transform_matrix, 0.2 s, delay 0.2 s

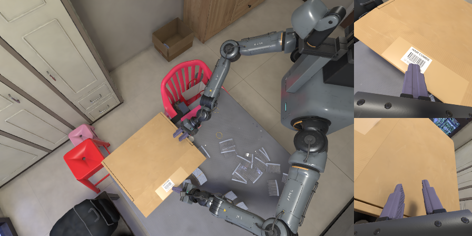R 552 183 161, 60 56 -57, 76 -17 63, 36. L 513 473 144, 76 -11 -64, -14 -99 -1, 0. Base. Camera 488 527 1384, 7 -35 -93, -98 -18 0
right matrix: -0.258 0.759 0.598 0.552 0.810 -0.167 0.561 0.183 0.526 0.629 -0.572 0.161; gripper: 0.036
left matrix: 0.636 -0.144 0.758 0.513 -0.098 -0.990 -0.105 0.473 0.766 -0.007 -0.643 0.144; gripper: 0.000
base: 0.000 0.000 0.000

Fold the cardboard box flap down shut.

right matrix: -0.253 0.764 0.593 0.553 0.811 -0.166 0.561 0.184 0.527 0.623 -0.578 0.161
left matrix: 0.636 -0.144 0.758 0.526 -0.098 -0.990 -0.106 0.447 0.765 -0.007 -0.644 0.140
